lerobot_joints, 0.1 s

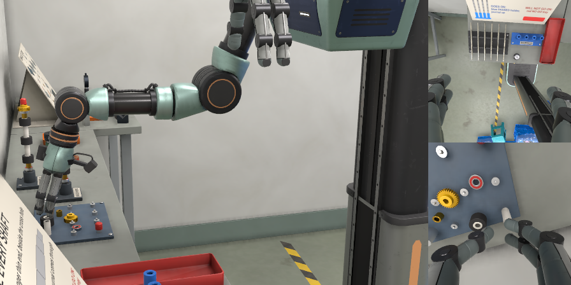R joints 17 2 75 1 -76 -75, 577 -249 924, 27 0 -96, 25 96 7, 14, tips 0 -16 146, 12 14 147, -12 14 147. L joints 13 121 139 -59 77 -48, 315 327 1339, 0 0 -100, 0 -100 0, 126, tips 0 75 145, 12 -74 147, -12 -74 147. Torso joints 916. Base. Camera 574 1058 1436, -26 -92 -28, -96 27 0
{"right_j1.pos": 17.3, "right_j2.pos": 1.5, "right_j3.pos": 74.9, "right_j4.pos": 1.5, "right_j5.pos": -76.1, "right_j6.pos": -75.1, "right_grip.pos": 11, "right_thumb_x.pos": 0.0, "right_thumb_y.pos": -16.4, "right_thumb_z.pos": 145.5, "right_index_x.pos": 11.5, "right_index_y.pos": 14.3, "right_index_z.pos": 146.7, "right_middle_x.pos": -11.5, "right_middle_y.pos": 14.3, "right_middle_z.pos": 146.7, "left_j1.pos": 12.7, "left_j2.pos": 121.0, "left_j3.pos": 138.8, "left_j4.pos": -59.4, "left_j5.pos": 76.5, "left_j6.pos": -48.4, "left_grip.pos": 100, "left_thumb_x.pos": 0.0, "left_thumb_y.pos": 75.1, "left_thumb_z.pos": 145.4, "left_index_x.pos": 11.5, "left_index_y.pos": -74.1, "left_index_z.pos": 146.5, "left_middle_x.pos": -11.5, "left_middle_y.pos": -74.1, "left_middle_z.pos": 146.5, "t1.pos": 915.7, "forward.pos": 0.0, "left.pos": 0.0, "turn_left.pos": 0.0}

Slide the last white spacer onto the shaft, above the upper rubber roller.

{"right_j1.pos": 20.2, "right_j2.pos": 0.0, "right_j3.pos": 70.3, "right_j4.pos": 0.2, "right_j5.pos": -77.1, "right_j6.pos": -75.0, "right_grip.pos": 11, "right_thumb_x.pos": 0.0, "right_thumb_y.pos": -16.4, "right_thumb_z.pos": 145.6, "right_index_x.pos": 11.5, "right_index_y.pos": 14.7, "right_index_z.pos": 146.8, "right_middle_x.pos": -11.5, "right_middle_y.pos": 14.4, "right_middle_z.pos": 146.7, "left_j1.pos": 12.9, "left_j2.pos": 121.0, "left_j3.pos": 139.0, "left_j4.pos": -59.3, "left_j5.pos": 76.6, "left_j6.pos": -48.3, "left_grip.pos": 100, "left_thumb_x.pos": 0.0, "left_thumb_y.pos": 75.1, "left_thumb_z.pos": 145.4, "left_index_x.pos": 11.5, "left_index_y.pos": -74.1, "left_index_z.pos": 146.5, "left_middle_x.pos": -11.5, "left_middle_y.pos": -74.1, "left_middle_z.pos": 146.5, "t1.pos": 915.7, "forward.pos": 0.1, "left.pos": 0.1, "turn_left.pos": 0.0}
